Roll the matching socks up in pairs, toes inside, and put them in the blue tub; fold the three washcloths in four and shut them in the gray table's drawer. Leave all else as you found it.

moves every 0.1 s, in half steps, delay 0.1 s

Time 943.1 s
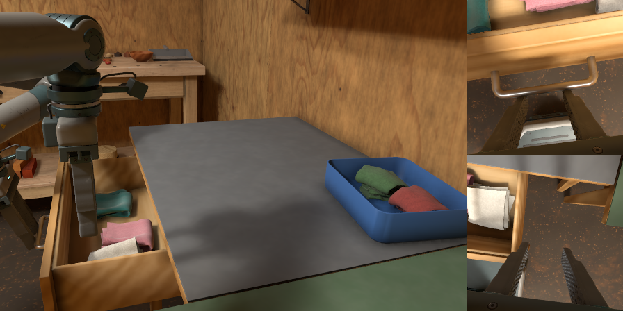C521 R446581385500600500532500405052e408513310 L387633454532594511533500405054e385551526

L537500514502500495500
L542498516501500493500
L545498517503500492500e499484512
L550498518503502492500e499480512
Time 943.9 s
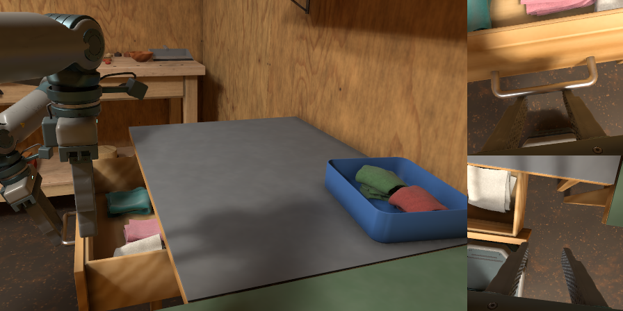C521 R446581385500600500532500405052e408513310 L402634459538592513533500405054e384547531

L566498524e498484510
L566498524505500491500
L566496524502500490500
L564496523502502490500
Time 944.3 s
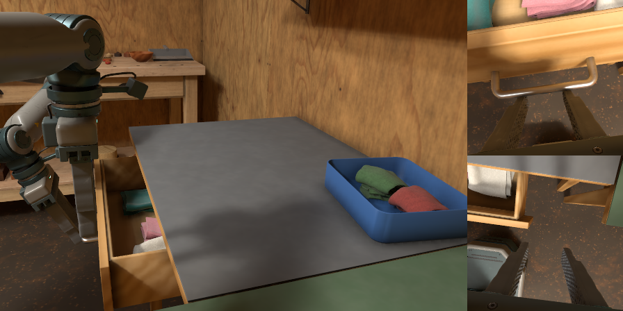C521 R446581385500600500532500405052e408513310 L412634462542590515533500406054e384546532

L564496523502502490500
L564496523503502492500e499486507
L565496525503500492500
L566496524503500492500
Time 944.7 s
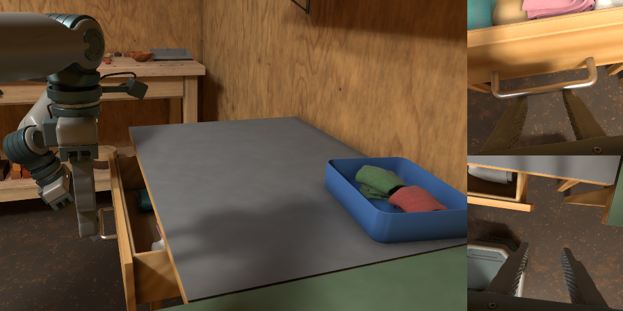C521 R446581385500600500532500405052e408513310 L423634465545588515533500405054e383544534

L566496524503500492500
L565496525503500492500
L564496523503502492500e500496500
L559496523503502492500e501496497
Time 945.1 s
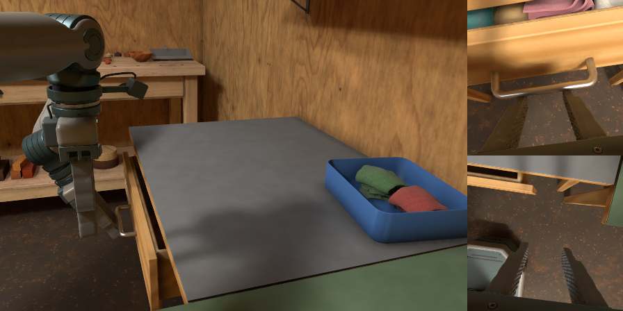C521 R446581385500600500532500405052e408513310 L433634469548586516533500406054e383544534

L556496520503502492500e503492497
L549496519503500492500
L542496516
L538496515502500495500
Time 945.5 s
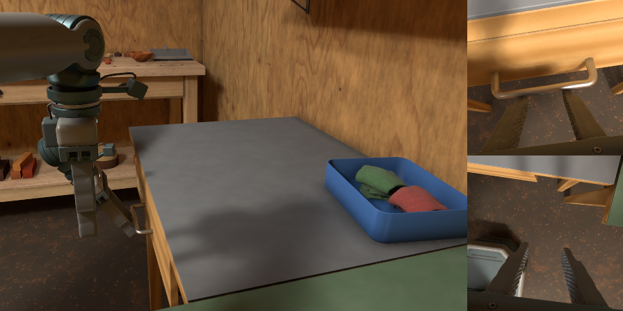C521 R446581385500600500532500405052e408513310 L441635472551584517533500406054e383543534

L535494513
L530494513
L525494511
L519494507
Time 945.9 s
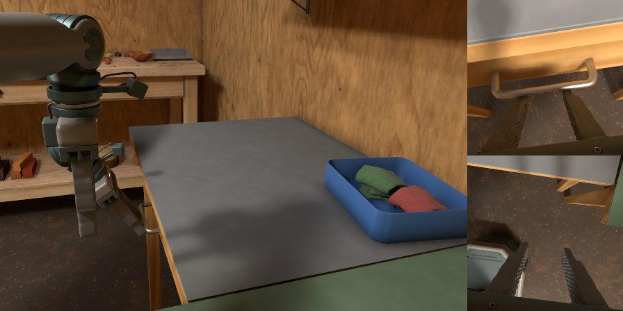C521 R446581385500600500532500405052e408513310 L446635474552584518533500406054e383543534

hold
hold
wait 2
L506496504
L511496506
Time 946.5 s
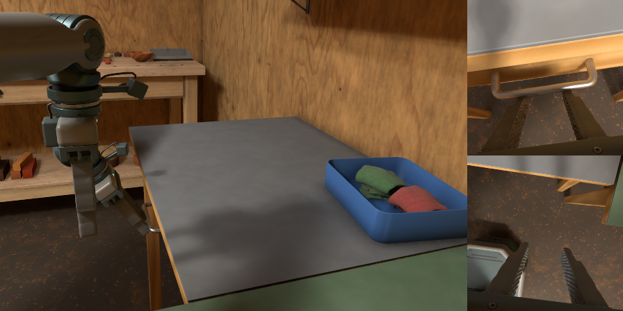C521 R446581385500600500532500405052e408513310 L447635474552584518533499406054e383543534

L514496507
L514496507
L514496507
L514496507
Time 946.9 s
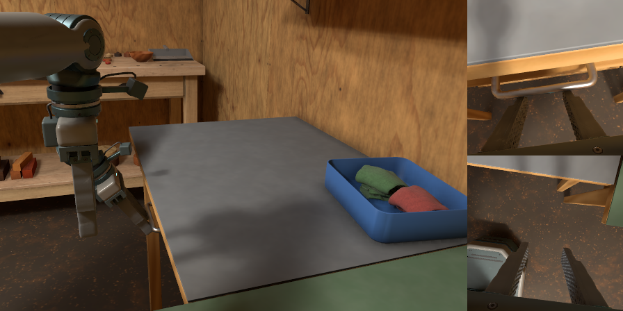C521 R446581385500600500532500405052e408513310 L449635475552584518533500406054e383543534

hold
L509494505
hold
hold
L493494499e504494494
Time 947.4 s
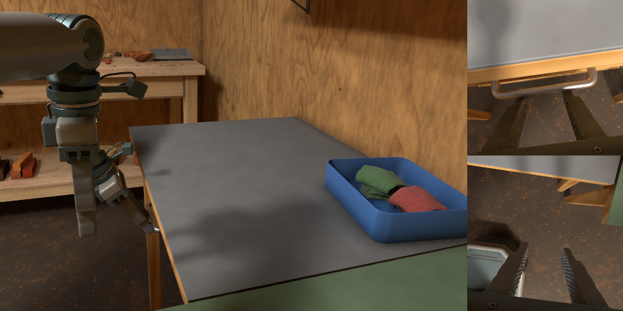C521 R446581385500600500532500405052e408513310 L450635475552584518533500406054e383544534

L477494493
L457494487
L439494482
L430488482
